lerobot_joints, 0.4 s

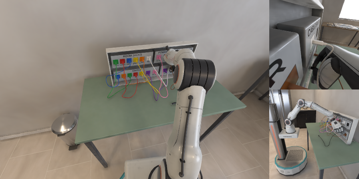R joints 15 33 82 -60 43 103, 804 -279 95, 48 3 -88, 6 -100 0, 0, tips 17 54 154, 26 77 159, 9 65 89, -15 61 79, -32 60 72. Torso joints 390. Base. Camera 21 148 660, 71 -7 -70, -10 -100 0
{"j1.pos": 14.6, "j2.pos": 33.4, "j3.pos": 81.8, "j4.pos": -59.5, "j5.pos": 43.3, "j6.pos": 102.9, "grip.pos": 0, "thumb_x.pos": 16.9, "thumb_y.pos": 53.8, "thumb_z.pos": 154.2, "index_x.pos": 25.8, "index_y.pos": 76.9, "index_z.pos": 159.1, "middle_x.pos": 9.5, "middle_y.pos": 64.6, "middle_z.pos": 88.9, "ring_x.pos": -15.0, "ring_y.pos": 61.3, "ring_z.pos": 79.1, "little_x.pos": -31.6, "little_y.pos": 59.9, "little_z.pos": 72.0, "t1.pos": 390.2, "forward.pos": 0.0, "left.pos": 0.0, "turn_left.pos": 0.0}

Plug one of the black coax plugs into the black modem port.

{"j1.pos": 14.2, "j2.pos": 34.6, "j3.pos": 79.7, "j4.pos": -58.9, "j5.pos": 43.6, "j6.pos": 101.7, "grip.pos": 0, "thumb_x.pos": 28.4, "thumb_y.pos": 81.7, "thumb_z.pos": 138.3, "index_x.pos": 32.0, "index_y.pos": 48.2, "index_z.pos": 138.3, "middle_x.pos": 9.5, "middle_y.pos": 64.6, "middle_z.pos": 89.0, "ring_x.pos": -14.5, "ring_y.pos": 61.9, "ring_z.pos": 77.8, "little_x.pos": -30.7, "little_y.pos": 59.9, "little_z.pos": 72.4, "t1.pos": 390.2, "forward.pos": 0.1, "left.pos": -0.1, "turn_left.pos": 0.0}
